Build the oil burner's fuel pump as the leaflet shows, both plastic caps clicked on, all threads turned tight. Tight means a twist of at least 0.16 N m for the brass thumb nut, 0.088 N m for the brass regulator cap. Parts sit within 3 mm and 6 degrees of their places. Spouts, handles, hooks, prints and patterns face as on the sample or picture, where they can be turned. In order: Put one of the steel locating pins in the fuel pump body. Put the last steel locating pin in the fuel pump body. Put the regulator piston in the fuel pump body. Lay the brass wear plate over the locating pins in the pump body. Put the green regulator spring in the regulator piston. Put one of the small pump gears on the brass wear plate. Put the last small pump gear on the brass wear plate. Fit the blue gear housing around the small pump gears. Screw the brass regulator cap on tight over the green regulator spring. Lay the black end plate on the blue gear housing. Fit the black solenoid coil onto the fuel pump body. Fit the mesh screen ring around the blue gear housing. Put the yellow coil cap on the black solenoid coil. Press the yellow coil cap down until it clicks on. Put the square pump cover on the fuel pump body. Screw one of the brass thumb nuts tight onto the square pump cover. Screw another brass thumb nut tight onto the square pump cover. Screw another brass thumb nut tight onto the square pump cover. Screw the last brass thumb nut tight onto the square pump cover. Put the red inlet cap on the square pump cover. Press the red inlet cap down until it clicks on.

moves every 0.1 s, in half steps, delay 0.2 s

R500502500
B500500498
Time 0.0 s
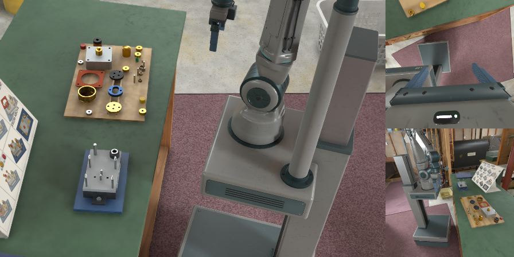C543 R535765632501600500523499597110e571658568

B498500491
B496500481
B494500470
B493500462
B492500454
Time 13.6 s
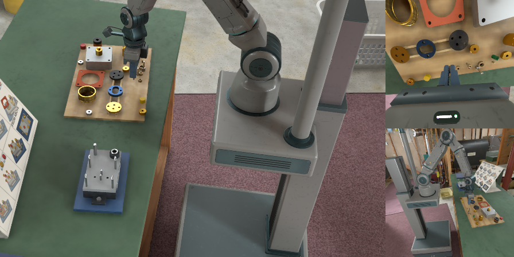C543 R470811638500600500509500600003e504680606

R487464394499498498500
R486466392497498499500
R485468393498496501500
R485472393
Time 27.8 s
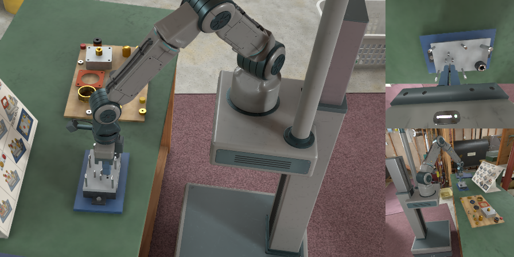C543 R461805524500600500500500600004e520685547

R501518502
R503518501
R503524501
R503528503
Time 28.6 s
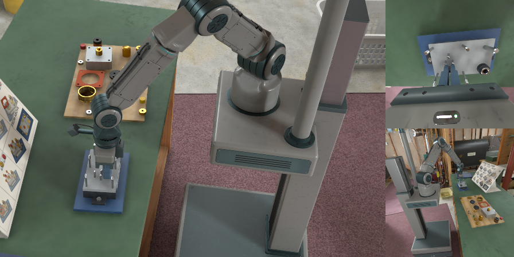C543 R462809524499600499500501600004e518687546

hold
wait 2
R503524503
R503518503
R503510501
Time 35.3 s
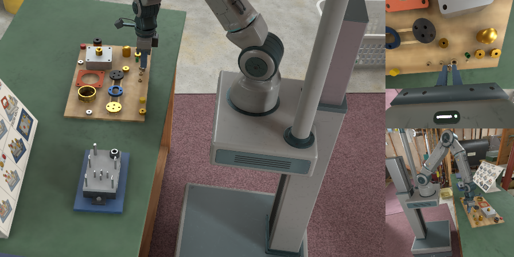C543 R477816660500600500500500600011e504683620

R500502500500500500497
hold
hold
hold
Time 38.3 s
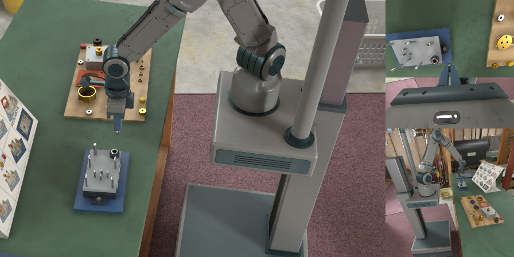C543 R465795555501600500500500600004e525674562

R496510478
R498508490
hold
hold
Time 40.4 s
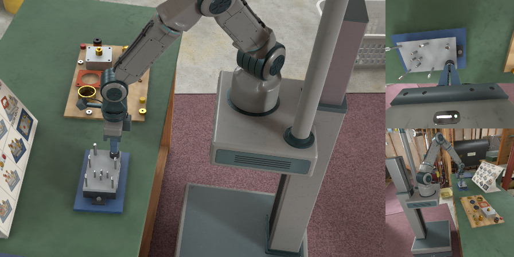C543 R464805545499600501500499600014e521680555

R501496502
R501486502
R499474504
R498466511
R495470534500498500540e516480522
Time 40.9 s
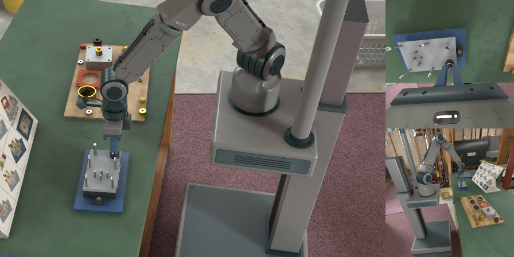C543 R464804546499600501500499600013e522679556

R493482562500496500540e506482530
R492496588500496500537
R488506602
R488512607500498500500
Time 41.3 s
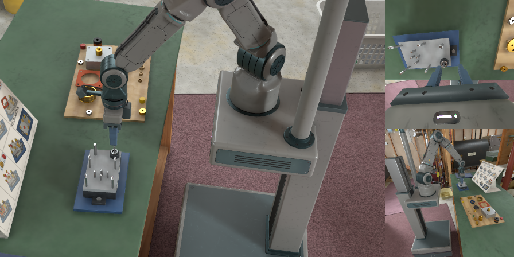C543 R463798552499600501499499600054e524675560

R488518607500496500500
R488522607500496500500
R488524608500496500500
R489526604
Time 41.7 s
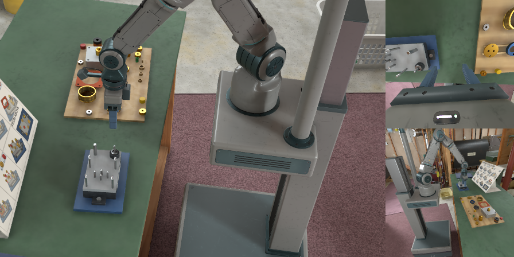C543 R461799573499600500496500600062e519674569

R489530600500496500500
R492532588
R490530572502498499500
R494524549502498499500
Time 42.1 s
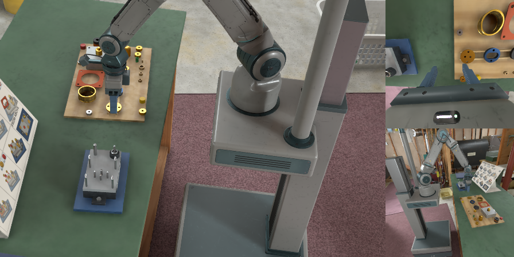C543 R459804594499600500494500600062e511676580

R496520529
R498516518
R499512509e495504498
hold
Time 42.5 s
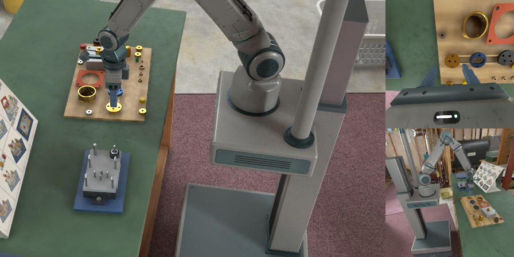C543 R458809605500600500492500600062e505679586

hold
hold
hold
R500512500
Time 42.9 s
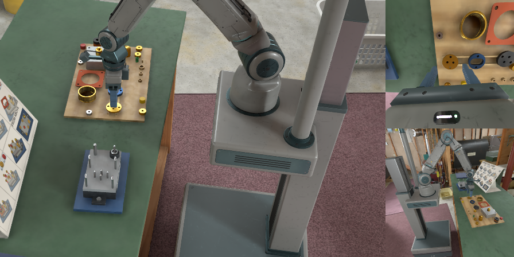C543 R457810606500600500492500600062e504680586

R499524503
R497536503499500498500
R499542503
R500536500
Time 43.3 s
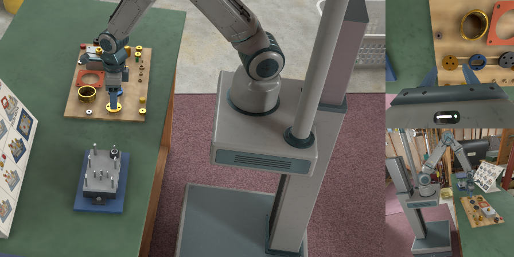C543 R457813607500600500492500600062e503681586

R500526500
R500514500
R500508500
R500504500
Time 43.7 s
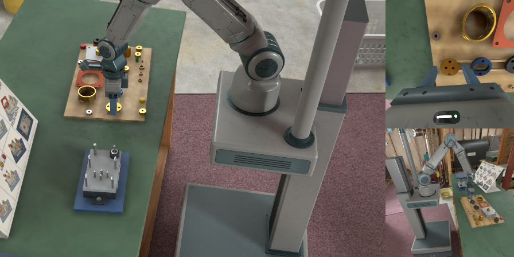C543 R457819607501600500492500600062e498685588

hold
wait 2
R500502500500502500497
hold
R500502500500500500500
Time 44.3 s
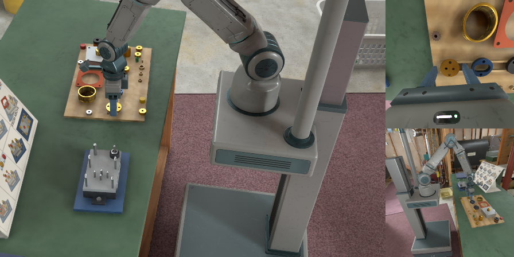C543 R457820607500600500492500600062e498686588

R500502500500498500497
hold
R500502500500500500497
hold
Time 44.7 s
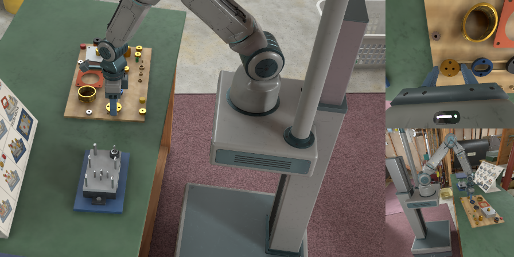C543 R457820607500600500492500600056e498686588

R500502500500500500497
hold
R500502500500500500497
hold
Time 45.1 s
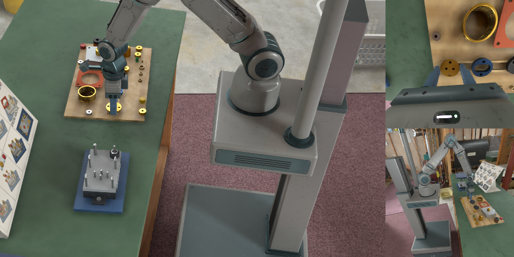C543 R457820607500600500492500600050e498686588

R500502500500500500497
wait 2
R501496502
R501484502500500500497
R500472494
R500464477
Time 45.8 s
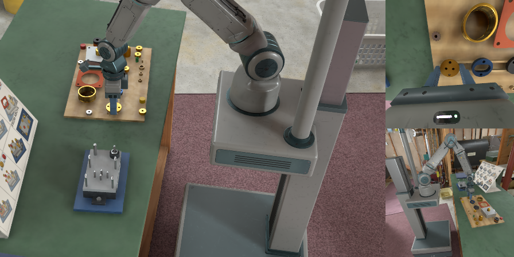C543 R457819607501600500492500600048e498686588

R501458455
R500452430500498500500
R501452410
R502454401500498500500
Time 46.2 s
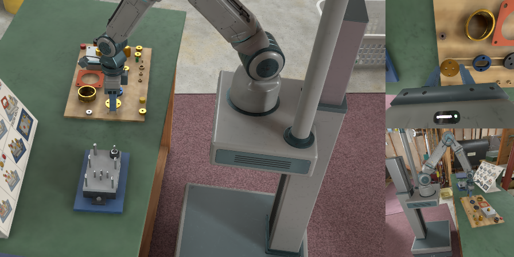C543 R457812603500600500492500600048e503681584

R502458399500498500500e549482446
R501462397
R500466396500498500500
R500468396500498500500
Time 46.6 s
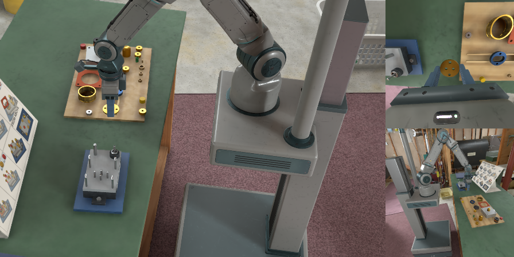C543 R457802584500600500491500600048e513677574

R500470394
R502476393499498498500
R501482391
R501486391500496500500
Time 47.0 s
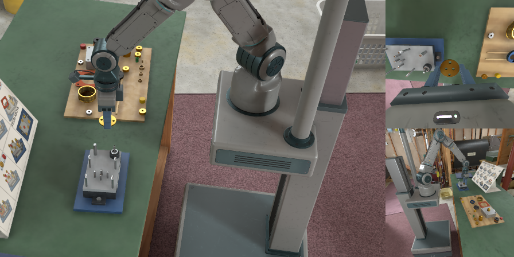C543 R457795562500600501490499599048e520675565

R501496391e514518450
R502510393e508526446
R501526408500498500500
R499540432
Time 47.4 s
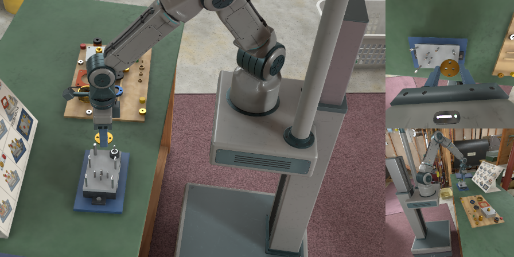C543 R457792540500600501488499599048e523678556

R501542461
R500538481
R500526494
R500516500
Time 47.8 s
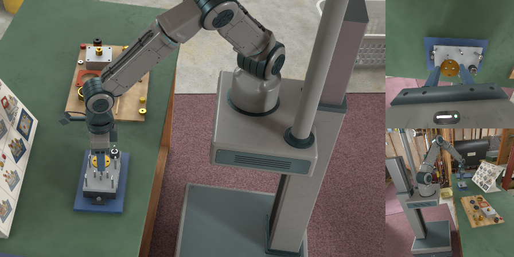C543 R458799525500600501487499599048e522685547

R500508500
hold
hold
hold
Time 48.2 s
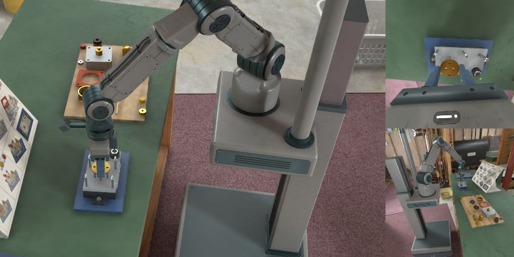C543 R457802524500600501487499599048e520686546

R501508502
R499516503499500498500
R498518501
R498516501
R502522499
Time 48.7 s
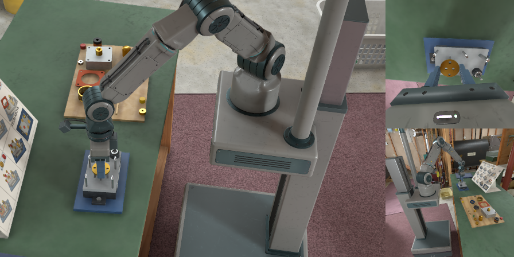C543 R457804524500600501487499599048e519687546

R503530501
R500532500
R500526500
R500514500
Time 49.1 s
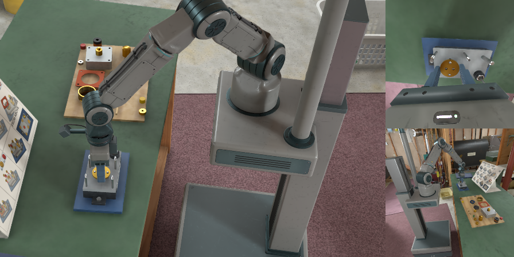C543 R457808524501600501487499599048e517689545

hold
hold
hold
R500502500500500500507
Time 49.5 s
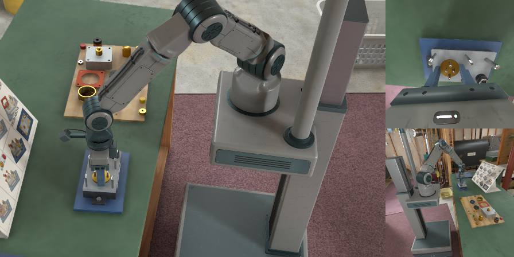C543 R457811524501600501487500599048e516691544

hold
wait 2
R501496502
R501482502
R501460504500502500500
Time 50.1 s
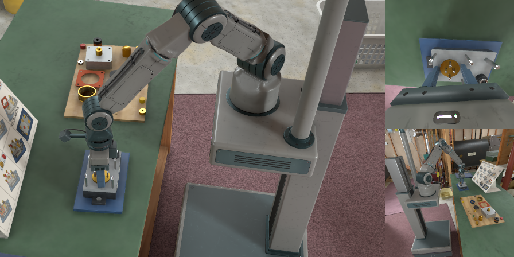C543 R457811524501600501487500599055e516691544

R501434508500508500500
R503422526500514500500
R503420556500520500500
R507436585500522500497e535448549
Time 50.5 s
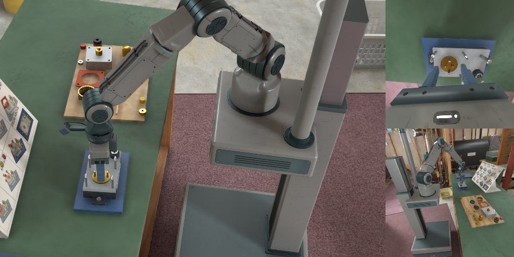C543 R457803525501600501489499599055e519687546

R507454602500524500500e529454551
R510472611500524500497e520462550
R508484616500526500500
R509494618500526500497
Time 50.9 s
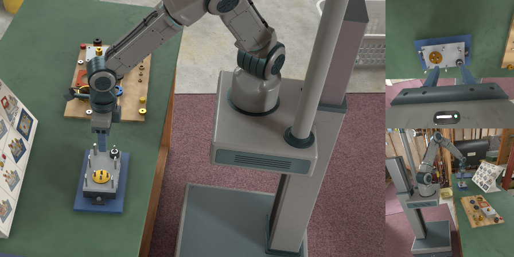C543 R458790537501600500502500600052e526677556

R510500616502524499500
R510504616502524499497
R510508616500524500500
R509512618500526500497
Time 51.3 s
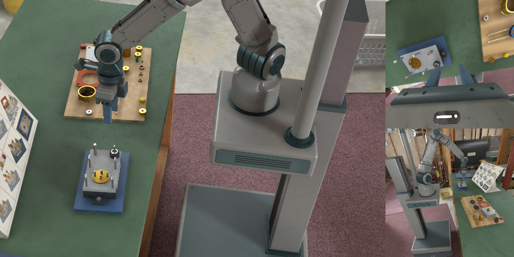C543 R461787563501600500522500598046e527671566

R509514618500526500500
R511518617502524499497e481502530
R510520616502524499500
R510522616502524499497
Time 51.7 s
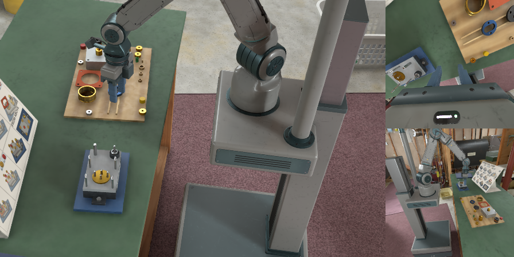C543 R463789587501600500539500592040e525670574

R507522614500526500500
R508524616500526500497
R507526614500524500500
R507526614501524502497
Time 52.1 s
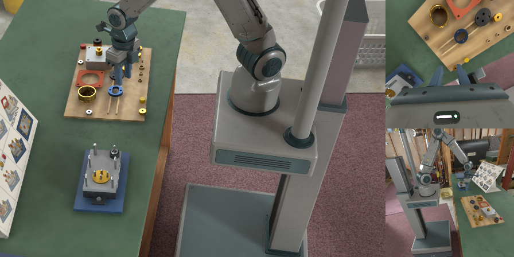C543 R465792611501600500554500584034e518671581

R510528616501524502500e459524547
R509530614502526499497
R509532612502524499500
R509534612500524500500
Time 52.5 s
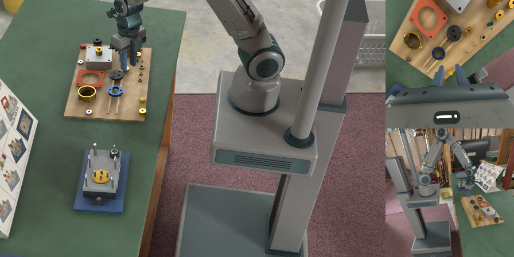C543 R467797634500600499568500573028e510675592

R511536613501524502500
R509536601501522502500
R507532583502520499500
R505526562502514499500
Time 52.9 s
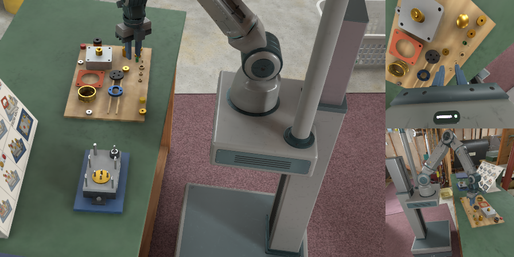C543 R469804657501600499580500561025e500683604

R502522542500510500500
R502516523501506502500
R500510511
R501506502
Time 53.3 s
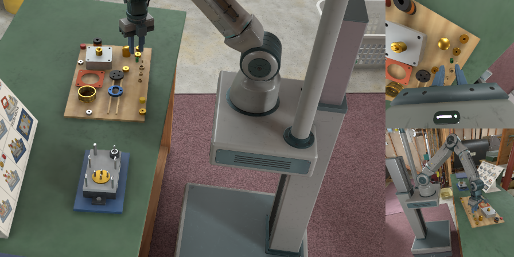C543 R470809671501600500586500552025e496689614

R500504500
hold
hold
hold
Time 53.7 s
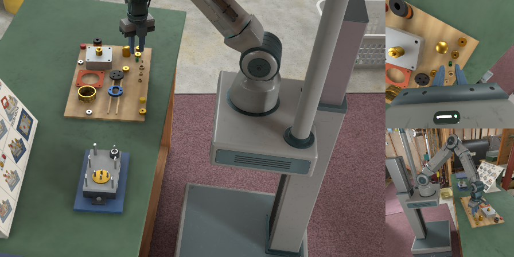C543 R470811672500600500586500551025e495690615

R502510499
R504520499
R506532498
R504538499
R502532499
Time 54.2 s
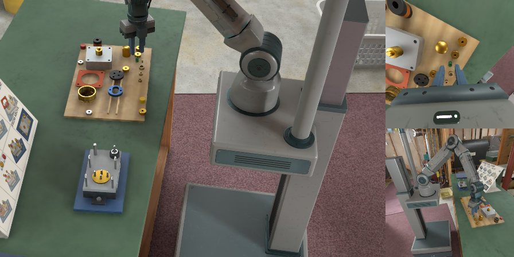C543 R470812672500600500586500551025e495691615

R500522500
R500512500
R498508501
hold
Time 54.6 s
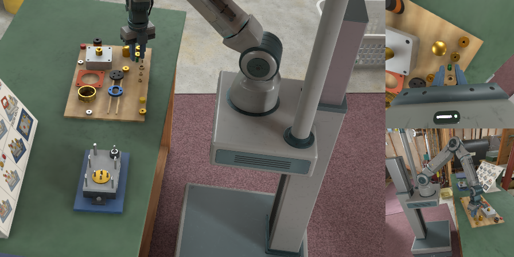C543 R471818671500600500586500551025e493694618

hold
hold
R502502499500500500497
R502502499500500500496
